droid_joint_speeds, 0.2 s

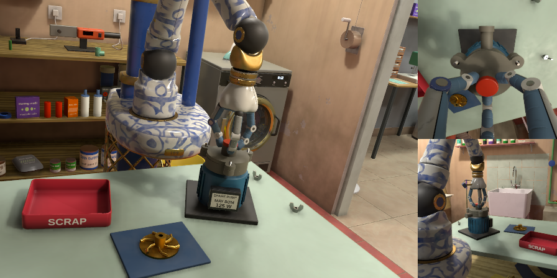R joints 0 20 15 104 -8 56 -24, 488 94 158, 1 -2 -100, 73 69 0, 31, tips 0 -24 146, 20 12 145, -20 11 145. Torso joints 515. Base. Camera 1257 -263 486, -87 34 -35, 31 94 14

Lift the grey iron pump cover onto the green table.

[0.00, -0.05, 0.01, -0.05, 0.02, 0.10, -0.01, 0.89, 0.000, 0.000, 0.000, 0.000, 0.000, 0.000, 0.000, 0.000, 0.000, 0.000, 0.000, 0.000, 0.00]
